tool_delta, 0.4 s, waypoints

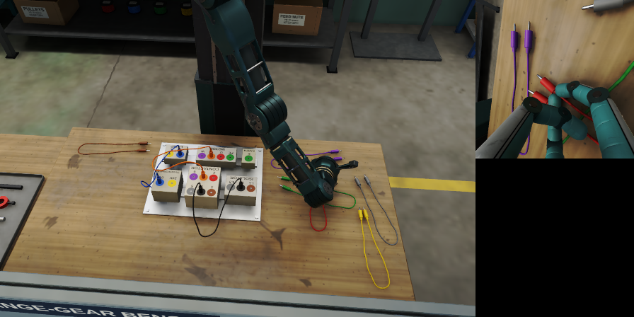R 285 1012 763, 19 82 54, -27 57 -77, 16, tips 0 29 104, 9 5 149, -8 5 149. Base. Camera 1866, 0 77 63, 100 0 0

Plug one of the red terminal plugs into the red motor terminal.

R499501505500500500484t500500501i497499499m508496495 B500500500
